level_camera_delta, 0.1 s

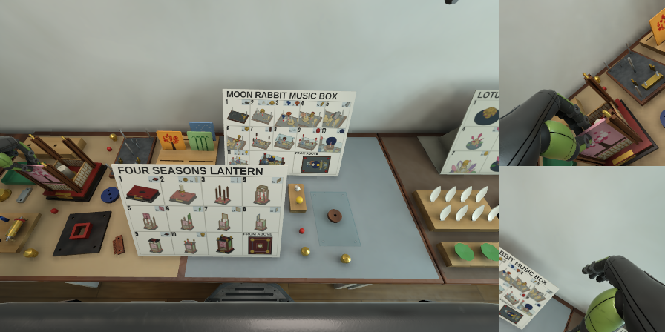R 291 111 434, 0 100 -1, 0 1 100, 96, tips 15 -12 123, 21 106 124, 4 106 125, -13 107 122, -28 104 102. L -627 504 351, 0 100 6, -7 6 -100, 0, tips 15 -40 124, 23 -54 125, 6 -54 125, -10 -42 56, -22 -42 51. Base. Head 0 55. Camera 682, 0 82 57, 100 0 0

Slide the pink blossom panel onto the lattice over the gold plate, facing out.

R500500500500500500500t500500500i500500500m500500500r500500500 L500500500t500499500i500500500m500501499r500500500l501500500 B500500500 E499499
